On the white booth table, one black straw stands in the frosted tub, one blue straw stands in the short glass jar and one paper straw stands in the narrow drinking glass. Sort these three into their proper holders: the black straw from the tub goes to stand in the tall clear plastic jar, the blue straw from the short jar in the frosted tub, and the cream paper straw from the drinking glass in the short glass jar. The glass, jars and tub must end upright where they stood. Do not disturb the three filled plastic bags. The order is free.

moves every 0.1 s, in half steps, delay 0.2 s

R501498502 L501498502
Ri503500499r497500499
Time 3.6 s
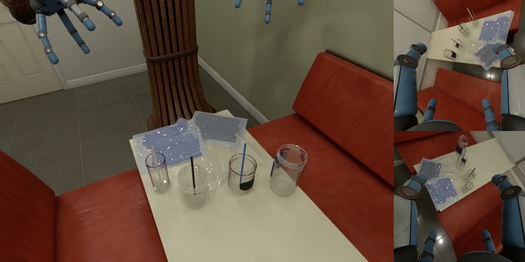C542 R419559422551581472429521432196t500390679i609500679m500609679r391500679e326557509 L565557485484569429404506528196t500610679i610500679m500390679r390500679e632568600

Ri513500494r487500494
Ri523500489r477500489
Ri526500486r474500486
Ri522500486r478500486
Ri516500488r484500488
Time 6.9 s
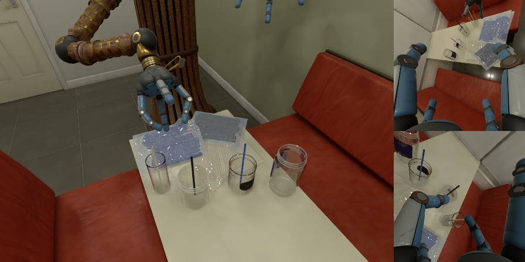C542 R478613384527559424406501467055t500456679i646500657m500531679r354500657e367592487 L565557485484569429404506528196t500610679i610500679m500390679r390500679e632567600

R514520477t500512500e527506490
R505508489t500502499m500494498e516504494
R499500498t500509495i497500503m500483491r503500503e507500498
Rt500504500i499500500m500501500r501500500
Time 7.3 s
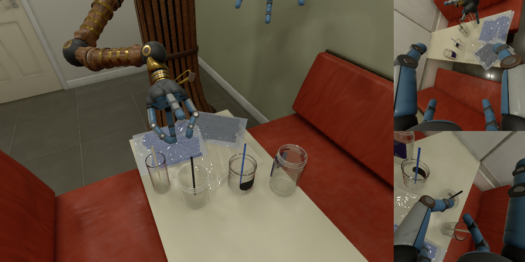C542 R483620378526558423405500467035t500471679i646500657m500525679r354500657e374594484 L565557485484569429404506528196t500610679i610500679m500390679r390500679e632568600

Rt500506499i499500501m500495498r501500501
Rt500510495i497500503m500488493r503500503
Rt500499501i502500498m500505502r498500498
Rt500501500i499500500m500501500r501500500
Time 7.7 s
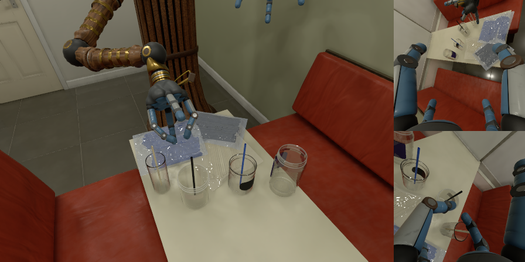C542 R483620378527558423405500467023t500476677i645500658m500519676r355500658e375594484 L565557485484569429404506528196t500610679i610500679m500390679r390500679e632568600

R500498502t500504499i497500502m500497498r503500502
Rt500497503i502500498m500507504r498500498
Rt500496503
hold
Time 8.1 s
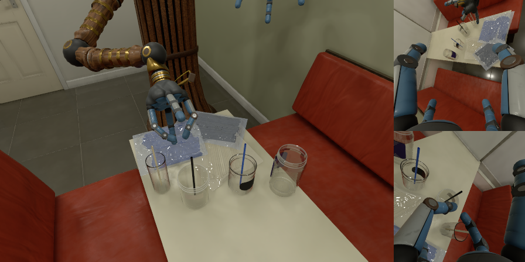C542 R483620378527558423405500467013t500481675i642500660m500514673r358500660e375594484 L565557485484569429404506528196t500610679i610500679m500390679r390500679e632568600

Rt500498501m500505502
hold
R497496503
hold
hold
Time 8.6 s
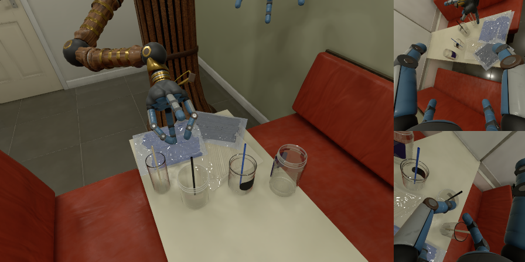C542 R483620378527558423405500467029t500476679i645500658m500524679r355500658e375594484 L565557485484569429404506528196t500610679i610500679m500390679r390500679e632568600

R500498502
hold
R504502493
R511508480
R523514467e535494482
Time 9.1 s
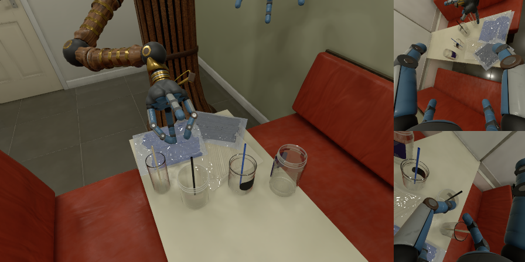C542 R483620378527558423405500467030t500476679i645500658m500525679r355500658e375594484 L565557485484569429404506528196t500610679i610500679m500390679r390500679e632568600

R530520454e547490477
R529520452e549492477
R525518459498500500500e544494482
R518514470e536494487
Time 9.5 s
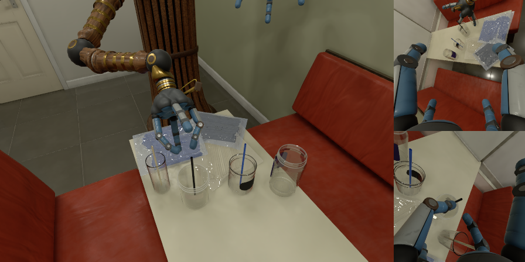C542 R488624369526558423405500468030t500476679i645500658m500525679r354500658e381593481 L565557485484569429404506528196t500610679i610500679m500390679r390500679e632567600

R513508481
R507502489
R503500497
hold
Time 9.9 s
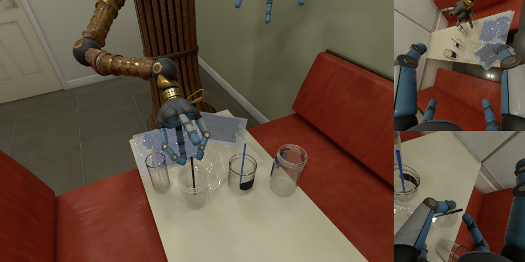C542 R492627363526558423405500468030t500476679i645500658m500525679r354500658e388592478 L565557485484569429404506528196t500610679i610500679m500390679r390500679e632567600

hold
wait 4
R497500503t500505500m500495500
R495500503
Rt500506500m500494500
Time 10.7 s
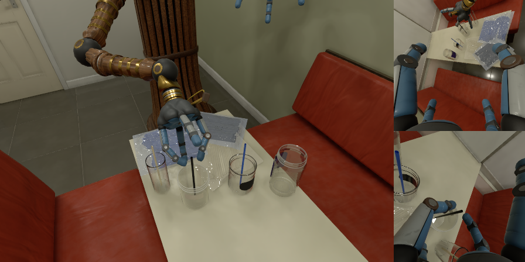C542 R492627362527558423405500467030t500476679i645500658m500525679r354500658e389592478 L565557485484569429404506528196t500610679i610500679m500390679r390500679e632567600

Rt500505500m500494500
Rt500505500m500494500
Rt500505500m500494500
Rt500506500m500494500
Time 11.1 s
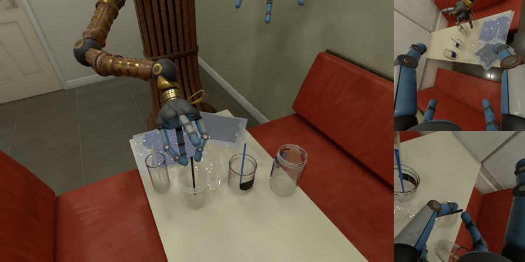C542 R492627362527558423405500467016t500483679i645500658m500518679r354500658e388592478 L565557485484569429404506528196t500610679i610500679m500390679r390500679e632567600

Rt500506500m500494500
Rt500506499m500493499
Rt500502499m500496498
Rt500502498i497500503m500494496r503500503
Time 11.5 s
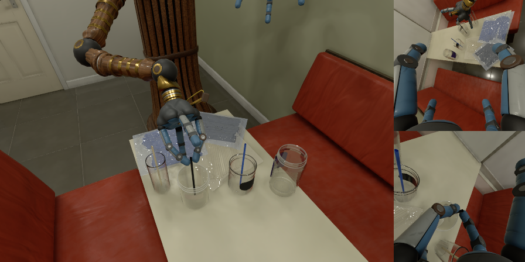C542 R492627362527558423405500467005t500488680i645500658m500513680r354500658e389592478 L565557485484569429404506528196t500610679i610500679m500390679r390500679e632567600

Ri496500504r504500504
R500496502i494500505m499495497r506500505
R500478502i493500505r507500505
R500454502e503478488
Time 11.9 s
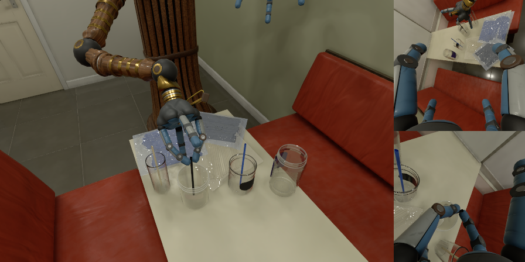C542 R492627362527558423405500467003t500489679i643500660m501512680r357500660e389592478 L565557485484569429404506528196t500610679i610500679m500390679r390500679e632567600

R499428504i497500503r503500503e499462481
R499408504e500450477
R500396502e503448478
R504392501i501500499r499500499e508442477
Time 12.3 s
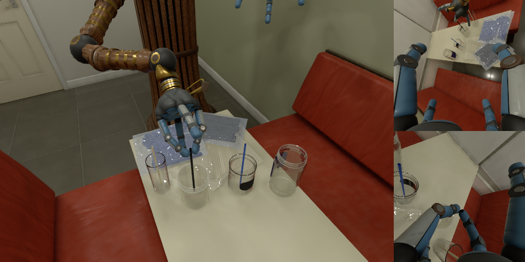C542 R492616363527557423405500468003t500489679i638500664m500512680r362500664e388588477 L565557485484569429404506528196t500610679i610500679m500390679r390500679e632568600

R512396503i503500498r497500498e512440476
R521398505500498500500e520440476
R539404508500492500500e531444477
R557414510500488500500e541446477
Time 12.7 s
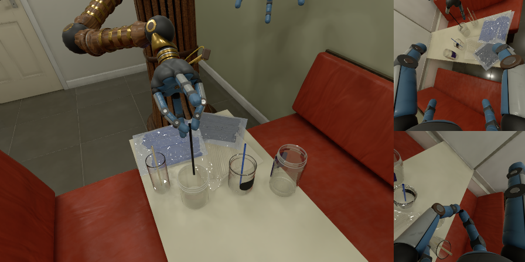C542 R494593363527558423406500467003t500489679i639500663m500512680r361500663e387576472 L565557485484569429404506528196t500610679i610500679m500390679r390500679e632568600

R573434512500488500500e555456479
R587452514500488500500e567466482
R597472514500488500500e574476486
R599486515498488500500e577486489
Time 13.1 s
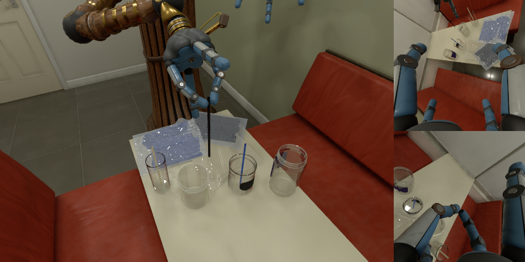C542 R508577365533558425409500460003t500489679i638500664m500512680r362500664e395564467 L565557485484569429404506528196t500610679i610500679m500390679r390500679e632567600

R599496517498488500500e576490492
R599498517499488498500e578490495
R599496517499488498500e581488498
R599498517500488500500e584488503
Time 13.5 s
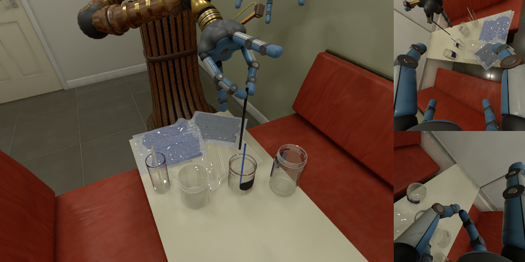C542 R530575368539558429412500452003t500489679i638500665m500512680r362500664e410560465 L566557485484569429404506528196t500610679i610500679m500390679r390500679e632568600

R599502517500488500500e585492507
R595508516498488500500e582492509
R581510512498490500500
R565512510499492498500
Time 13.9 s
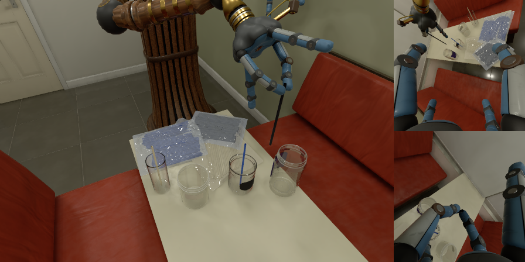C542 R553575371545558433417500444003t500489679i638500665m500512680r362500664e428557465 L566557485484569429404506528196t500610679i610500679m500390679r390500679e632567600

R543518509
R521520505
R505510503
R500502502
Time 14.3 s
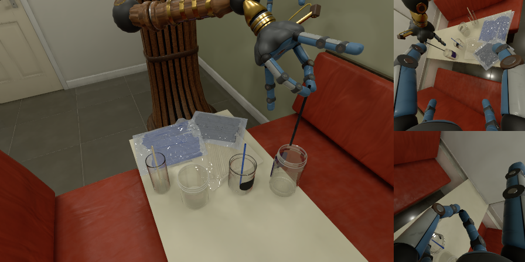C542 R567579373549558435420500440003t500489679i638500665m500512680r362500664e440557467 L566557485484569429404506528196t500610679i610500679m500390679r390500679e632567600

hold
hold
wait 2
R493498502
hold
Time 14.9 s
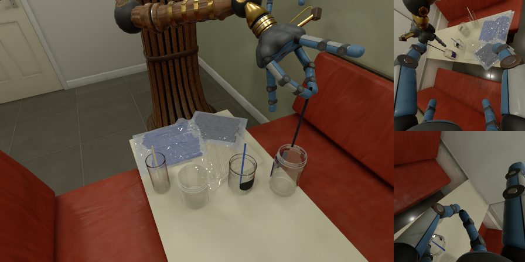C542 R567580373549557434420500440003t500489679i638500665m500512680r362500664e441558468 L566557485484569429404506528196t500610679i610500679m500390679r390500679e632567600

hold
hold
R498516501
R498536501e507516504
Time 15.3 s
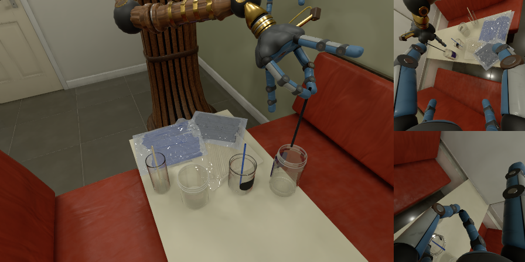C542 R567580373549557434420500440003t500489679i638500665m500512680r362500664e441558468 L566557485484569429404506528196t500610679i610500679m500390679r390500679e632567600

R496562501e505528505
R496578501500500500500e506538508
R495592503e508548510
R495592503e509550513
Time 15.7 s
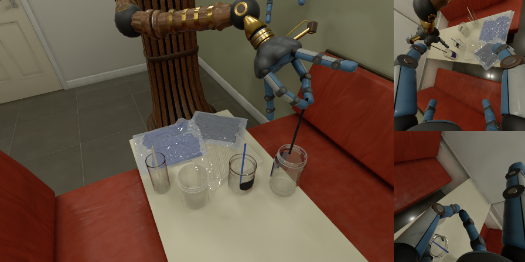C542 R567590373549558434420500440003t500489679i638500665m500512680r362500664e441561468 L566557485484569429404506528196t500610679i610500679m500390679r390500679e632567600

R495592503e511548515
R497588503e513544516
R497576503e515536514
R498562501
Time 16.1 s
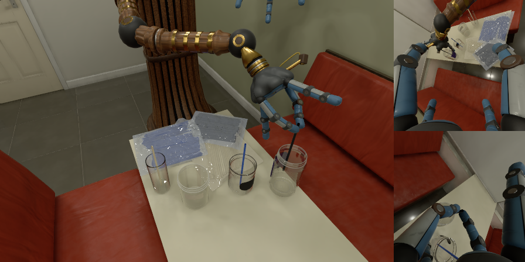C542 R567611373549558435420500440003t500489679i638500665m500512680r362500664e441572470 L566557485484569429404506528196t500610679i610500679m500390679r390500679e632567600

R497546503
R495534503
R495522503
R497516503
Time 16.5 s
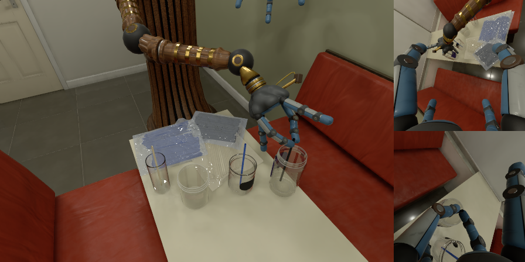C542 R567624373549558434420500440003t500489679i638500665m500512680r362500664e442579473 L566557485484569429404506528196t500610679i610500679m500390679r390500679e632567600

R498506501m498495497
hold
hold
hold
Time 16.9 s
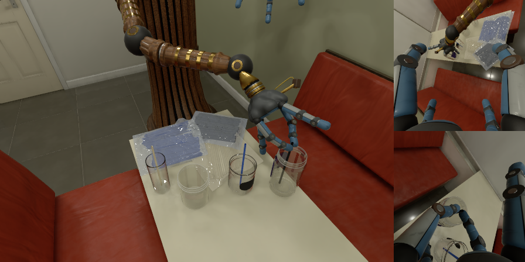C542 R567627373549558434420500440003t500489679i638500665m500512680r362500664e443581474 L566557485484569429404506528196t500610679i610500679m500390679r390500679e632567600

R496498501t500501500i501500499m500498499r499500499
R496500501t500501500i501500500m501500500r499500500
Rt500499500m500501500
Rt500498500i501500499m500502500r499500499
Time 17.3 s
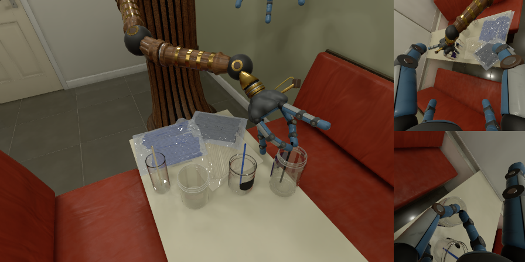C542 R567627373549558434420500440004t500488679i637500665m499512680r363500665e443581474 L566557485484569429404506528196t500610679i610500679m500390679r390500679e632567600

Rt500497500m499502500
Rt500497500i499500501m500503500r501500501
Rt500492500i503500497m500508500r497500498
Rt500489499i505500496m500511499r495500496
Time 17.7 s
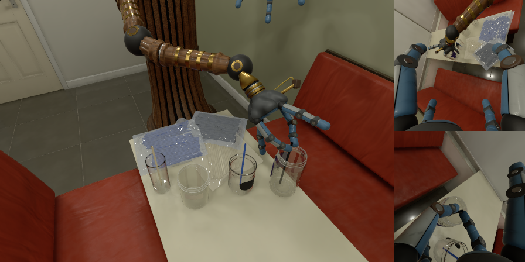C542 R567627373549558434420500440008t500486679i638500664m500514680r362500664e443581474 L566557485484569429404506528196t500610679i610500679m500390679r390500679e632567600

R497496503i507500494r494500495
R491484510t500495500m500506500r495500496
R481470520e476492490
R455462530500502500500i503500497r498500498
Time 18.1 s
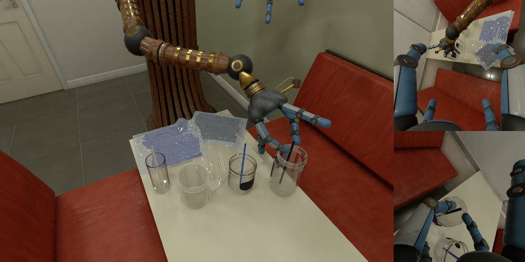C542 R567627373549558434420500440028t500476678i644500660m500524679r357500660e443581474 L566557485484569429404506528196t500610679i610500679m500390679r390500679e632567600

R429462536500504500500r498500498
R411476533500506500500r497500497
R402492529502508500500i504500496e415526503
R401504524502510500500r496500496e416524507
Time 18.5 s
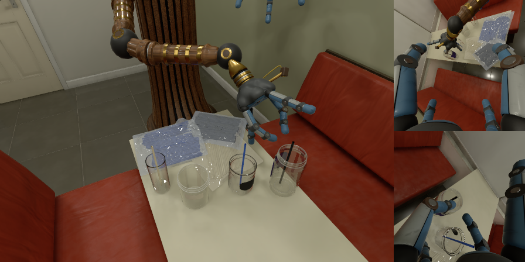C542 R558620379548557433419500442031t500475679i643500660m500525679r357500660e430582472 L566557485484569429404506528196t500610679i610500679m500390679r390500679e632567600

R401508522500510500500e420528513
R413514517i503500497e434528514
R428518508502506500500r496500496e449524516
R455524499
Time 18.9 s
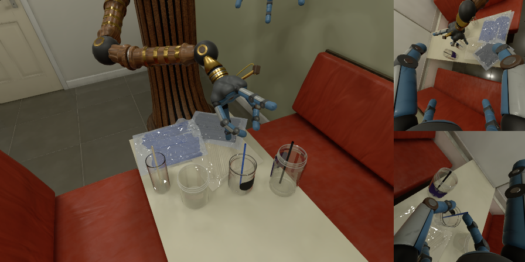C542 R534620385543557430415500448031t500475679i643500660m500525679r357500660e410589473 L566557485484569429404506528196t500610679i610500679m500390679r390500679e632568600

R481524493
R495516495i503500497
hold
hold
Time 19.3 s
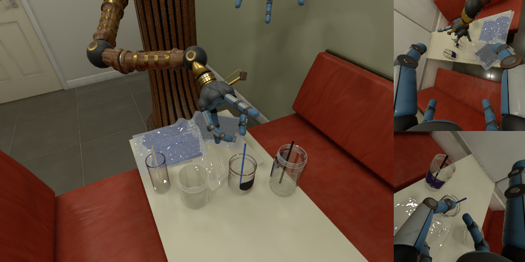C542 R527626384541558430414500449031t500475679i642500661m500525679r357500660e402593476 L565557485484569429404506528196t500610679i610500679m500390679r390500679e632568600

Ri503500497
hold
R498498501i503500497
Ri503500497
Ri503500497
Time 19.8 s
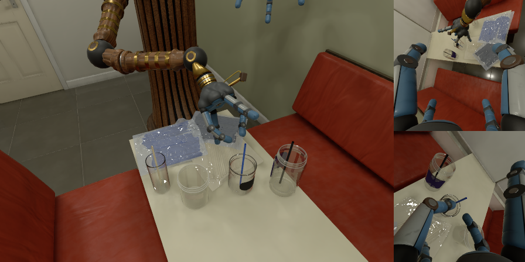C542 R526626384541558430414500449031t500475679i640500663m500525679r357500660e402594476 L565557485484569429404506528196t500610679i610500679m500390679r390500679e632567600

Ri506500494
hold
hold
R500498502
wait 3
R507502487
R515506473e531488491
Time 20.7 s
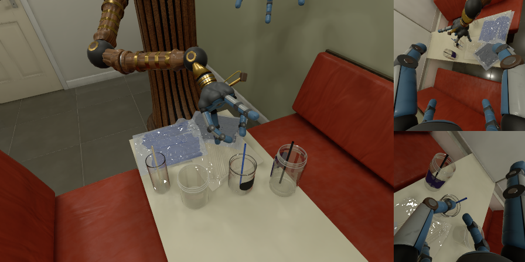C542 R527626384541558430414500449031t500475679i640500663m500525679r357500660e402594476 L566557485484569429404506528196t500610679i610500679m500390679r390500679e632568600

R521508466498500500500e538484489
R519508466
R515506475
R508502484
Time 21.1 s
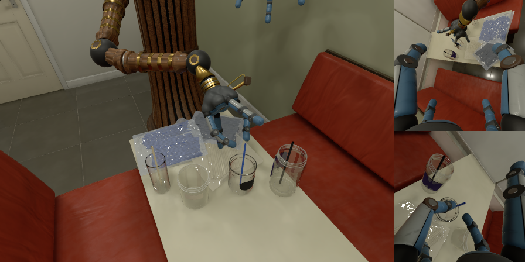C542 R530627379541558429414500449031t500475679i640500663m500525679r357500660e407592475 L566557485484569429404506528196t500610679i610500679m500390679r390500679e632567600

R502498492
hold
hold
hold
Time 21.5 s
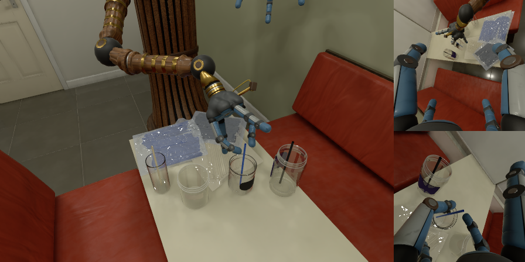C542 R533628374541557429414500449031t500475679i640500663m500525679r357500660e411591474 L566557485484569429404506528196t500610679i610500679m500390679r390500679e632567600

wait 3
R498500501t500506500m500495500r497500497
hold
R498500501t500506500m500494500
Rt500506500m500494500
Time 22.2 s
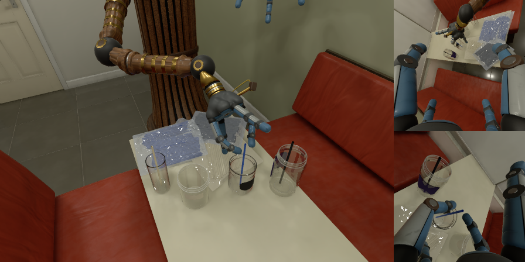C542 R532628374541557429414500449026t500478679i640500663m500523679r357500660e411591474 L566557485484569429404506528196t500610679i610500679m500390679r390500679e632567600

Rt500506500m500494500
Rt500506500m500494500
Rt500506499m500494499
Rt500506499m500494499
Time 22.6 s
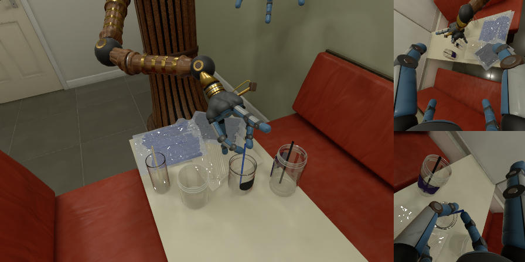C542 R532628374541557429414500449012t500485679i640500663m500517679r358500661e411591474 L566557485484569429404506528196t500610679i610500679m500390679r390500679e632567600

Rt500506500m500494500
Rt500501499m500498498
Rt500501498i504500497m500496497r499500499
Ri502500498r500500499
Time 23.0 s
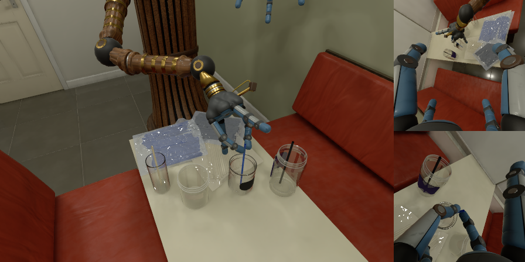C542 R532628374541557429414500449003t500490680i640500663m500513680r358500661e411591474 L566557485484569429404506528196t500610679i610500679m500390679r390500679e632567600

R498496501t500504498i501500499m501496498r501500500
R498476501m501497499
R498452501i496500503r498500498e501474488
R498426501e501458482
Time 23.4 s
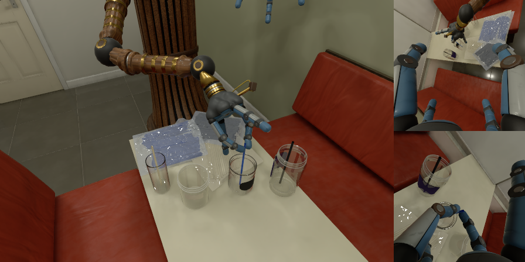C542 R532628374541557429414500449002t500490679i641500662m500512678r363500665e411591474 L566557485484569429404506528196t500610679i610500679m500390679r390500679e632567600

R498406501e501450480
R492394500500502500500i497500502m500495498e503446478
R484394498500506500500e501448482
R461404492500508500500e489454485
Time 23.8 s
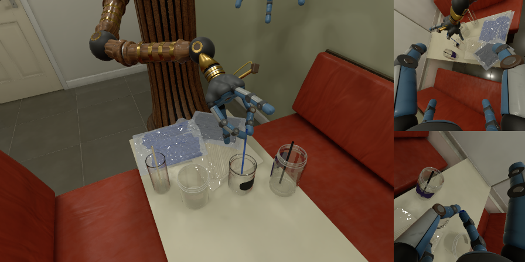C542 R532611374541557429414500450002t500490679i638500664m500512679r365500666e410583471 L566557485484569429404506528196t500610679i610500679m500390679r390500679e632567600

R437420488500510500500e471462491
R414444480500512500500e457476497
R403468477500512500500e450492504
R397490476502512500500e448506510
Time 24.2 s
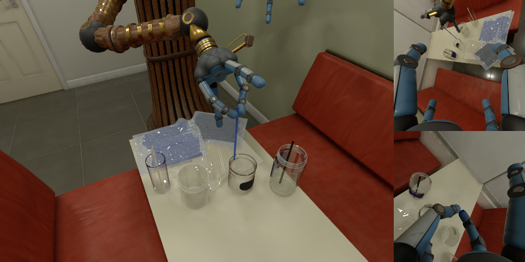C542 R522592372536557426410500455002t500490679i636500666m500512679r365500667e405574468 L566557485484569429404506528196t500610679i610500679m500390679r390500679e632568600

R399502476500512500500e447512513
R412510482500510500500e453512513
R427516486500508500500e466514512
R453520490e479512509
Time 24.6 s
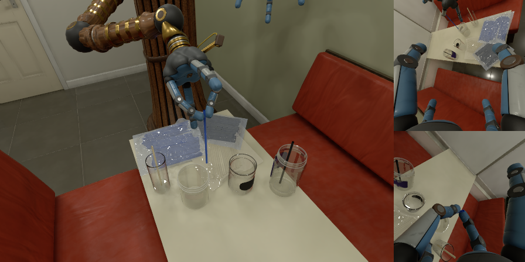C542 R500590366530557423407500463002t500490679i636500666m500512679r365500667e392574470 L565557485484569429404506528196t500610679i610500679m500390679r390500679e632568600

R474522496
R490514499
hold
hold
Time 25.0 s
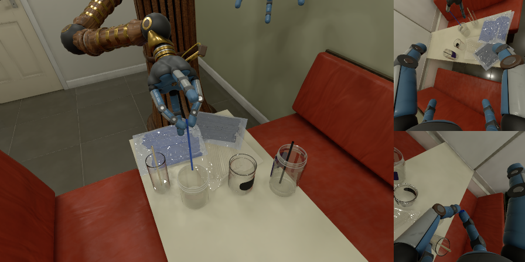C542 R491595364528557423406500466002t500490679i636500666m500512679r365500667e385577473 L565557485484569429404506528196t500610679i610500679m500390679r390500679e632568600

hold
R500514502
R500534502
R499558504e506532510
R497576503e507540512
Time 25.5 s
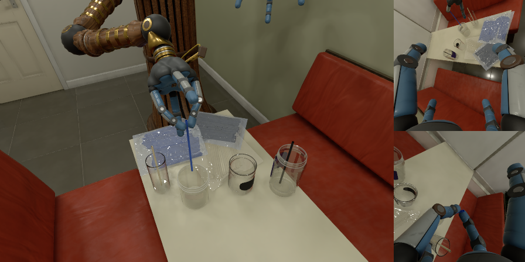C542 R491596364528557423406500466002t500490679i636500666m500512679r365500667e385578473 L565557485484569429404506528196t500610679i610500679m500390679r390500679e632567600

R498582501e509544515
R499582504e511544515
R499570504e511536513
R499558504e512530511
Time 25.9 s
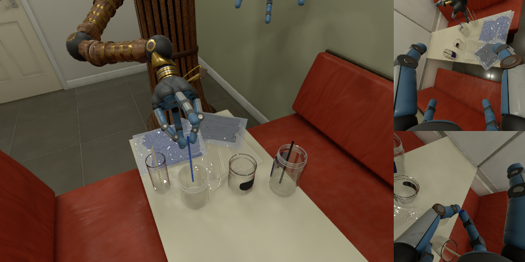C542 R491609364528557423406500466002t500490679i636500666m500512679r365500667e386586476 L565557485484569429404506528196t500610679i610500679m500390679r390500679e632568600

R498542501e513522507
R500530502e511516505
R499522504e510510502
R500516502
